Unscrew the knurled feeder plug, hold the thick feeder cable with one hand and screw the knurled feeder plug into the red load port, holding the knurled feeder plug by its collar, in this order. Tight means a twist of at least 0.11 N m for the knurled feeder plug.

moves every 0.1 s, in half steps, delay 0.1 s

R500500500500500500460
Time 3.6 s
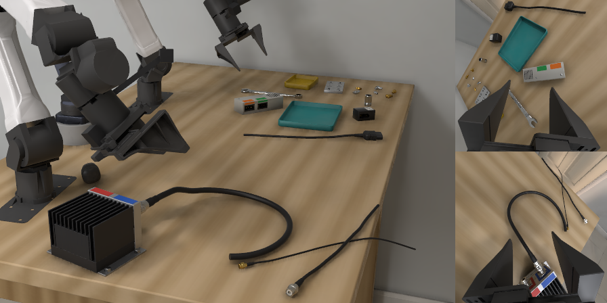C521 R483598502553585504551472419075 L523598658544580460410541484075

R498498499493492502500
R494496498482478505500
R488492497471460509500
R484490498461446512500
R484490498457440513500
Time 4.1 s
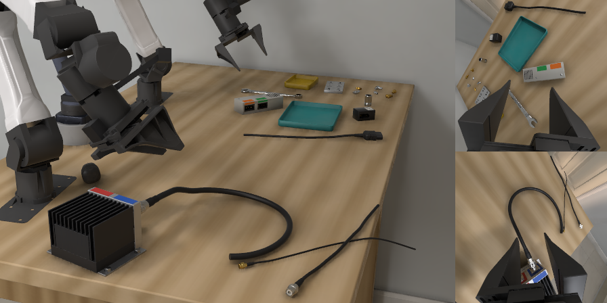C521 R480597502546589500574462445035 L523598658544580460410541484075

R482492497455436515500
R483494495455436515500
R483496495456434515500
R485498496458434518500
R484500498458436518500
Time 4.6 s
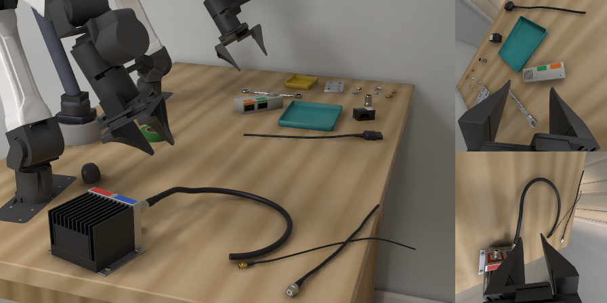C521 R476596501537592491593463502035 L523598658544580460410541484075

R484500498458436518500
R484500498458436518500
R486500496460436518500
R486500498460434518500
R486500498459434520500
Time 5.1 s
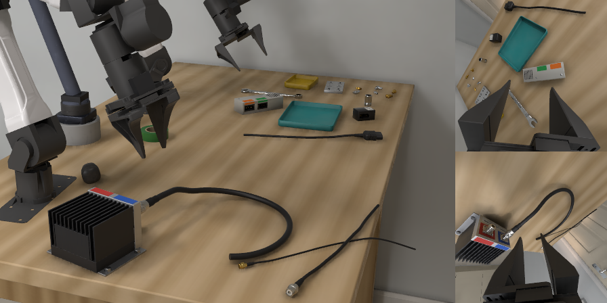C521 R472597500531593478578488561035 L523598658544580460410541484075

R486502498459434520500
R486508498461436522500
R486510498460436524500
R488510499460436524500
R488510499460438524500
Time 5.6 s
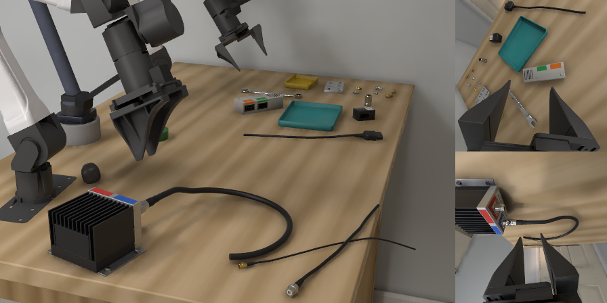C521 R469598500529588464532526591035 L523598658544580460410541484075

R488510497460438526500
R490512497460440526500
R491514495457440528500
R493514494457440528500
R496514493457440530500
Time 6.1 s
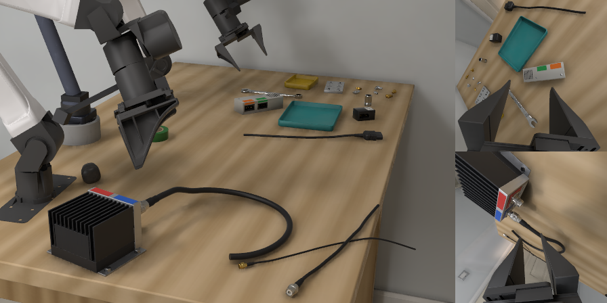C521 R466601499532580450474558577035 L523598658544580460410541484075

R496514491457442530500
R498514491462452527500
R500512492470464519500
R502508494480480511500
hold
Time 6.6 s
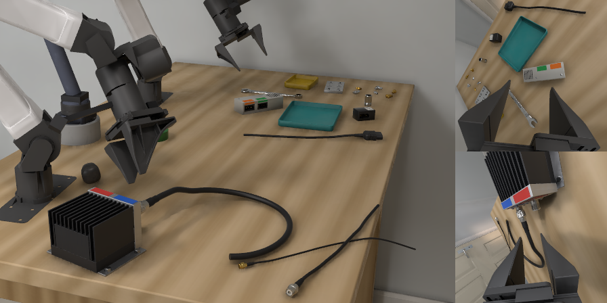C521 R467604497538572442439567543035 L523598658544580460410541484075

R498500499498498501500
hold
hold
R500504494498500501500
R498508485494500500500
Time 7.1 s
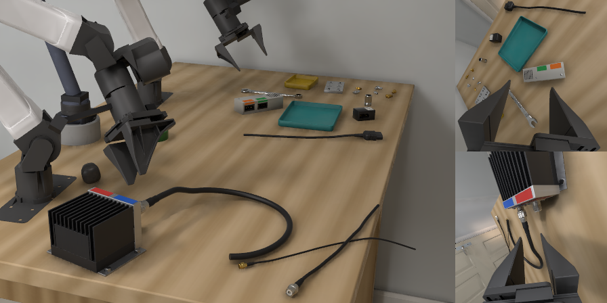C521 R467604497538571441439567542035 L523598658544580460410541484075

R499514473492500500500
R499518465489502501500
R503518459488504499500
R505518458488502499500
R505520458490502499500
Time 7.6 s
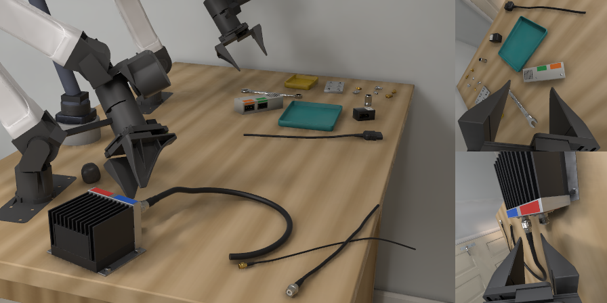C521 R467608489537566435440571538035 L523598658544580460410541484075

R507522460
R508522469496500501500
R506518477
R504514486
R502508494500500500465
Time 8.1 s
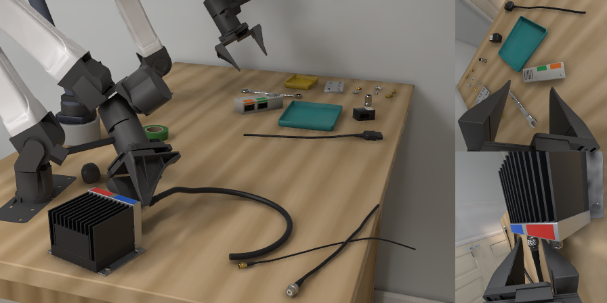C521 R469613482537563432441572535035 L523598658544580460410541484075

hold
hold
hold
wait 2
R501502502521502529500
R496506505542504557500
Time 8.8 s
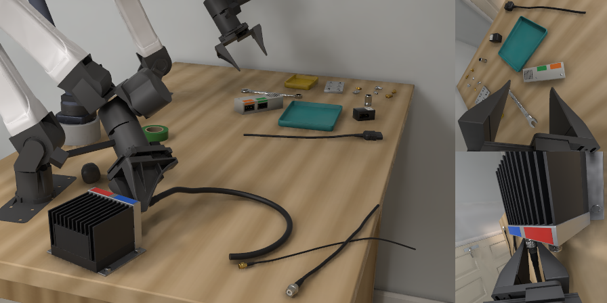C521 R468613482532568434437567539019 L523598658544580460410541484075

R494508509557504574500
R494508509554504569500
R494508507537502545500
hold
R499510504508502502500
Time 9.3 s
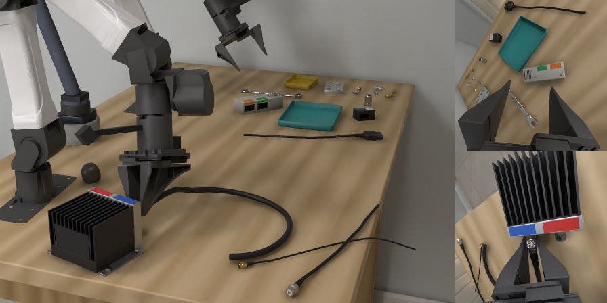C521 R467613483494592461418518554019 L523598658544580460410541484075

hold
R499510504507502506500
R498504506521502529500
R495500509539502554500
R495498511549504569500
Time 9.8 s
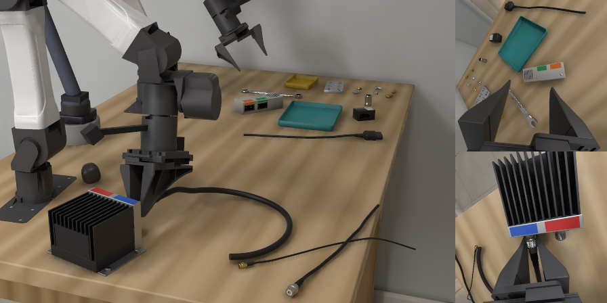C521 R467613483476593472417496555019 L523598658544580460410541484075

R495498511547504565500
R495500509532504544500
hold
hold
hold
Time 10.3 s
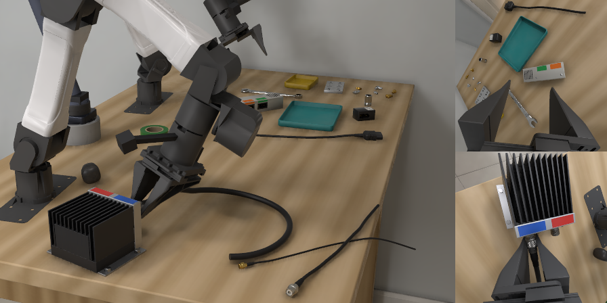C521 R466611484449585491424460551019 L523598658544580460410541484075

R498508506504502501517
hold
hold
hold
R499508504493502488500
R502510501474500460500
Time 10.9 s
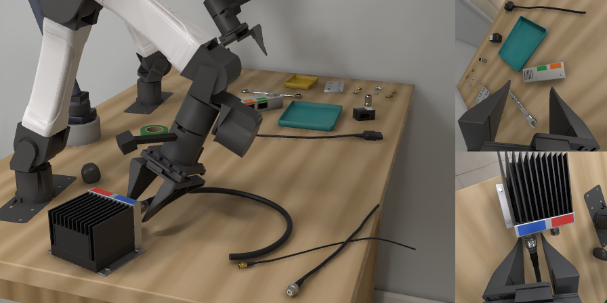C521 R466612484450586491424461551036 L523598658544580460410541484075

R505508497452498431500
R510504492438496408500
R513502491432496399500
R508500492432498399500
R507500496436498408500
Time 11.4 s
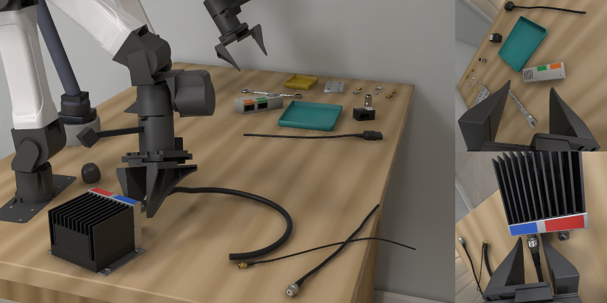C521 R469613483512585448423541549036 L523598658544580460410541484075

R506500500442498418500
R499500502456498440479
R492500500477500469500
R492498500
hold
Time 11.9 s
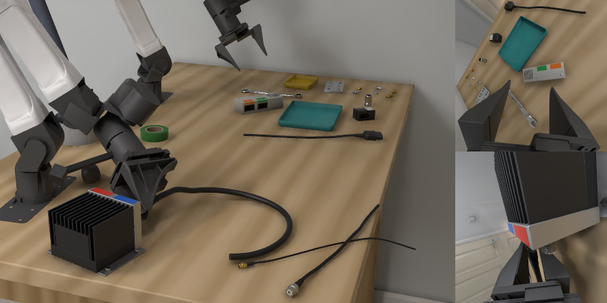C521 R471614483549545426458587525019 L523598658544580460410541484075

R492496498508504517500
R490498497525504544493
R485498500545504572504
R485498502558504591500
R482494504565504603500
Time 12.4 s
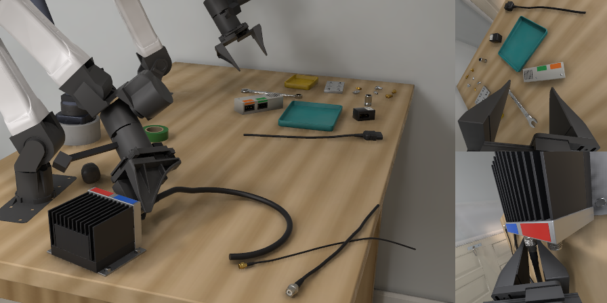C521 R470614483528574439433561543019 L523598658544580460410541484075

R480488505565504603500
R480484505564502600500
R482482504557502594500
R485482500541500569517
R490486497519500536500
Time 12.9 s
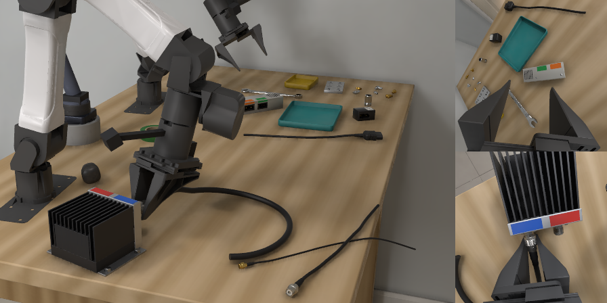C521 R467613485452587491423463552026 L523598658544580460410541484075

R493490496
R501498496
R504504495488498484500
R506508491468498456500
R506508491450498426500
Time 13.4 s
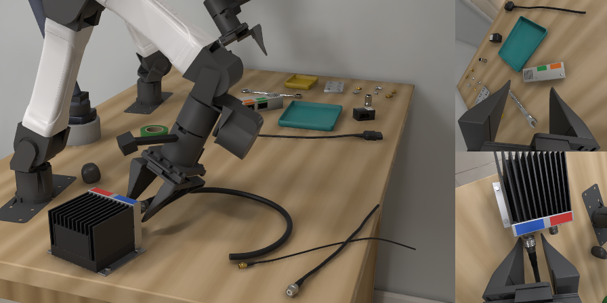C521 R466612485453588488422465553036 L523598658544580460410541484075

R510506492438496408500
R512504493432496399500
R510502492432496401500
R507500496436496408500
R503500497442498418500
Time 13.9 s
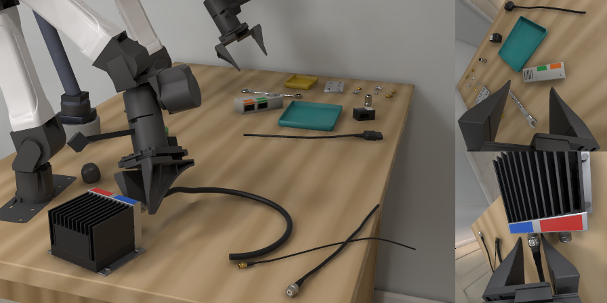C521 R470614482532569435436567539036 L523598658544580460410541484075

R498498499459500439479
R492498500479500471500
R494496500492500492500
R494492498494502498494
R492496500506504516500
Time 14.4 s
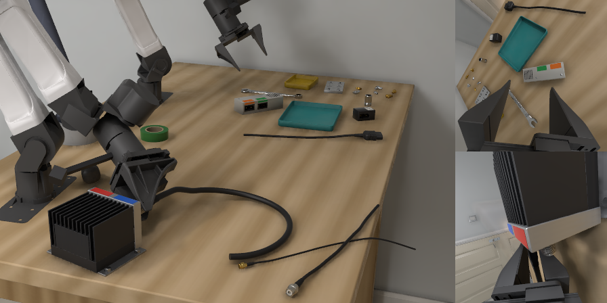C521 R471614483549546426457587525019 L523598658544580460410541484075

R488496499525504544500
R485496502545504572500
R482496504556504590500
R480490505564504600500
R478486506565504603500
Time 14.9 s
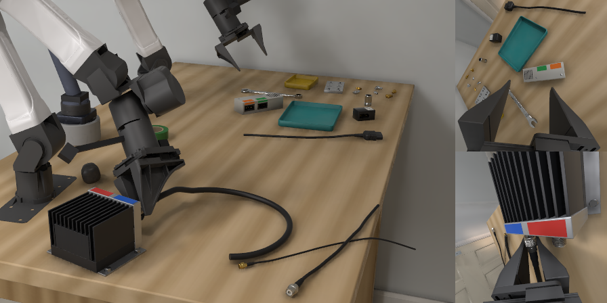C521 R470615483514585449424543549019 L523598658544580460410541484075

R478482504561502602500
R481480503555502594500
R485480502539500569517
R490484499519498536500
R492488498505498514500
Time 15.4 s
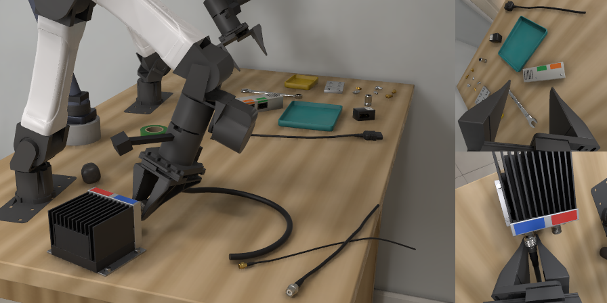C521 R467613485449586493425459552019 L523598658544580460410541484075

hold
hold
hold
R500498494487498486500
R502502492468498456500
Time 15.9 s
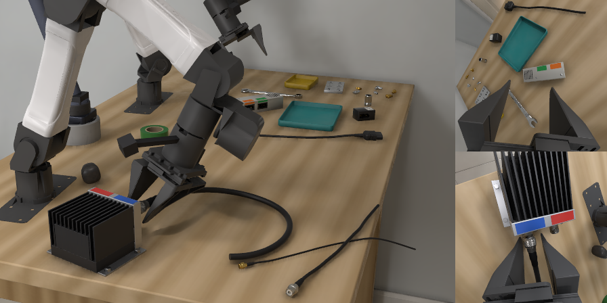C521 R466612485448585493425459551036 L523598658544580460410541484075

R505504491451498429500
R508502492438496408500
R511502491432496401500
R508502492432496401500
R506502493436496408500
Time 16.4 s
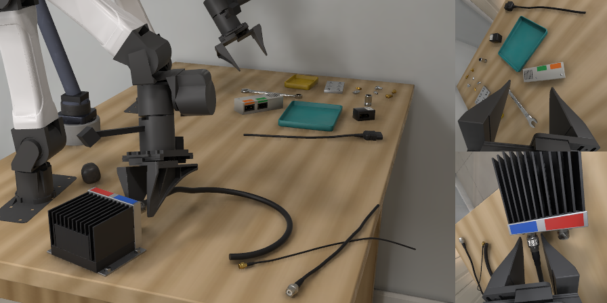C521 R469613483512585448423541549036 L523598658544580460410541484075

R505500497442498418500
R498498499457500438479
R494500500477500469500
R494494498
hold
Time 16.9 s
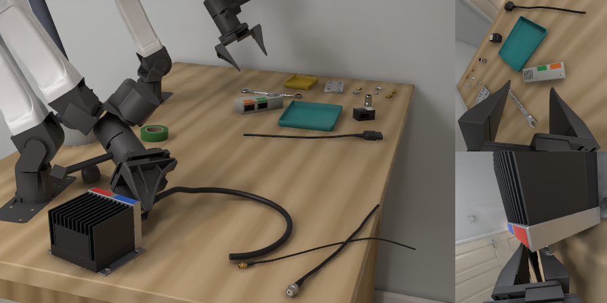C521 R471614483549546426457587525019 L523598658544580460410541484075

R490496497506504516500
R488496499525504544494
R485496500543504572500
R482494504558504592500
R480490505563504602500
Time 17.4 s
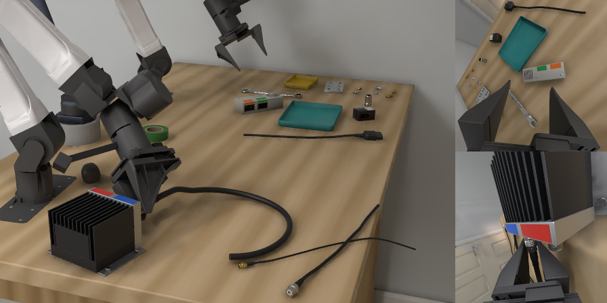C521 R470615483529574440433561543019 L523598658544580460410541484075

R479486507565504605500
R480480505561502602500
R480478505557502594500
R485480502541500569500
R490484499519498536500
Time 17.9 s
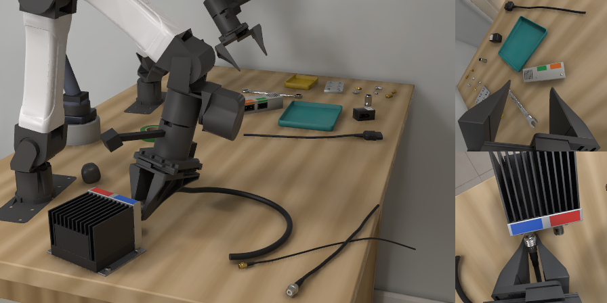C521 R467613485452587491423463552019 L523598658544580460410541484075

hold
hold
R497492495499498504517
hold
hold
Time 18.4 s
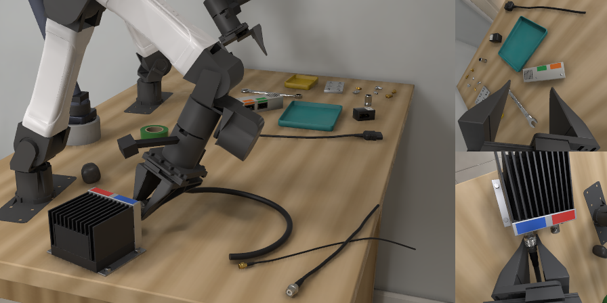C521 R466612485448585494426458552036 L523598658544580460410541484075

hold
R500496494495498496500
R501498490479496471500
R501502488458496441500
R505500491442496416500
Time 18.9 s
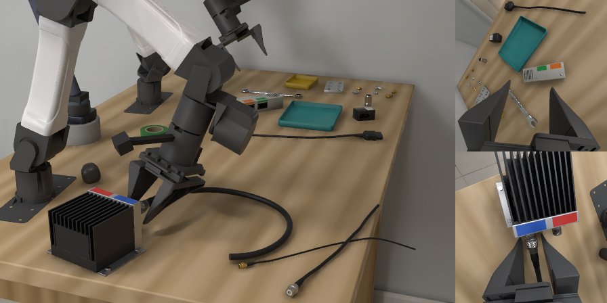C521 R467613484471593476417489555036 L523598658544580460410541484075

R510502492435498404500
R508504494432498401500
R505502495433498403500
R503502497437496410500
R500500500448498426479
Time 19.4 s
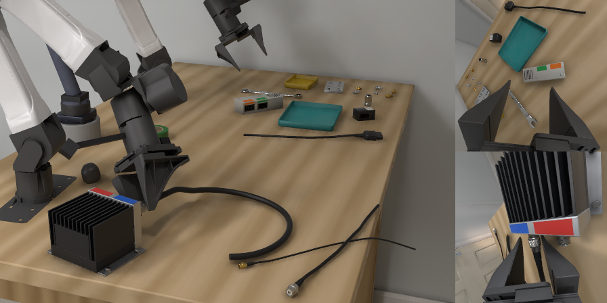C521 R470613482541558429446578532034 L523598658544580460410541484075

R496500501467500454500
hold
hold
R492492500499502504500
R490494499515504529493
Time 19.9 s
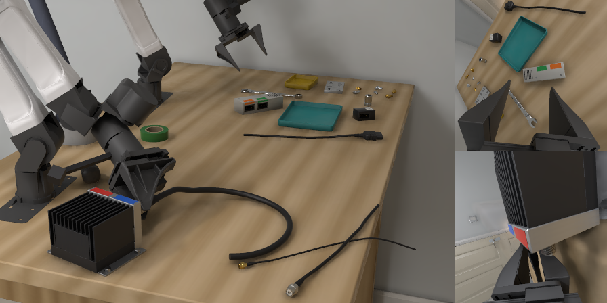C521 R471614482548549427455585527019 L523598658544580460410541484075

R486494498534504559504
R483494502552504583500
R481492503559504595500
R479488502563504604500
R479482502562502606500
